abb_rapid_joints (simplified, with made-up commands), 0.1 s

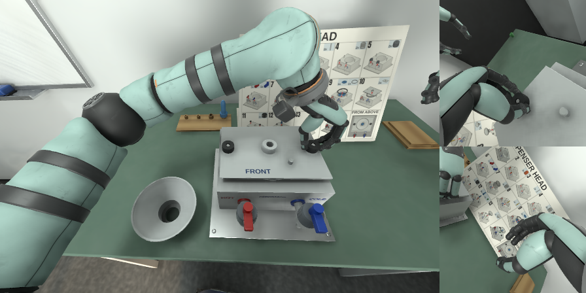R joints 87 99 -34 109 130 -92 43, 531 -309 221, 0 0 -100, 91 42 0, 31, tips 13 17 104, 20 61 105, 6 61 105. L joints 110 28 -56 85 120 -84 16, 506 -132 134, 0 0 -100, -2 100 0, 15, tips 19 -24 104, 20 -54 105, 3 -49 104. Torso joints 97. Base. Camera 262 14 386, 64 14 -75, 15 -99 -6
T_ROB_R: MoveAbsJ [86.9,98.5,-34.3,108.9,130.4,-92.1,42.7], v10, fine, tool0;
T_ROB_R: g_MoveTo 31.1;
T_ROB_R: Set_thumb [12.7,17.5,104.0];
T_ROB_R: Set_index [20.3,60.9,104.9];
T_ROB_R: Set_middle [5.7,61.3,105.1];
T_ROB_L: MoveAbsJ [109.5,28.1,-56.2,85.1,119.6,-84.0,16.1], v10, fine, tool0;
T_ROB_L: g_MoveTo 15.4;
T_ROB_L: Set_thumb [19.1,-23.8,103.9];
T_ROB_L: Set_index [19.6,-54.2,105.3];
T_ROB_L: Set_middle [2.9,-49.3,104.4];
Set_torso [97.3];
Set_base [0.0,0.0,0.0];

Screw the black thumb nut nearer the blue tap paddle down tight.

T_ROB_R: MoveAbsJ [86.8,98.6,-34.2,108.9,130.5,-92.0,42.5], v10, fine, tool0;
T_ROB_R: Set_thumb [12.8,17.5,104.0];
T_ROB_R: Set_index [20.3,60.8,104.9];
T_ROB_R: Set_middle [5.7,61.2,105.2];
T_ROB_L: MoveAbsJ [109.4,27.0,-55.6,83.2,121.8,-85.4,12.6], v80, fine, tool0;
T_ROB_L: g_MoveTo 0.7;
T_ROB_L: Set_thumb [8.2,-57.6,86.0];
T_ROB_L: Set_index [16.6,-34.0,96.2];
T_ROB_L: Set_middle [4.3,-37.2,98.1];
